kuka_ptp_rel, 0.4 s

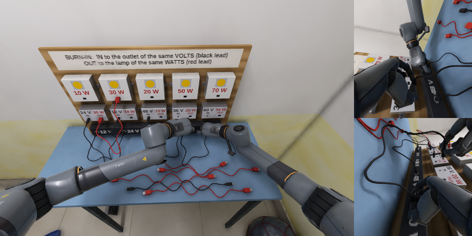R joints 30 35 -47 58 -50 25 42, 672 -131 72, 68 8 -73, 8 98 19, 1, tips 17 33 107, 25 57 109, 6 45 63, -14 43 57. L joints 31 38 -60 104 5 -32 0, 593 -10 180, 69 1 -72, -22 96 -19, 2, tips 17 -32 107, 25 -57 109, 6 -45 66, -13 -42 59. Torso joints 820. Base. Camera 126 2 726, 70 2 -71, 3 -100 0

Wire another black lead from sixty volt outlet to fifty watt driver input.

R: PTP_REL {A1 -2.02, A2 2.12, A3 -0.32, A4 4.51, A5 -0.85, A6 -1.70, A7 1.45}
R: GRIP(2.6)
R: SET_thumb({thumb_x -3.8, thumb_y -20.0, thumb_z 8.6})
R: SET_index({index_x 1.0, index_y 19.4, index_z 12.6})
L: PTP_REL {A1 -0.41, A2 0.21, A3 0.13, A4 0.81, A5 -0.50, A6 -0.38, A7 0.13}
L: GRIP(0.0)
SET_base({forward 0.1, left 0.0, turn_left 0.07})
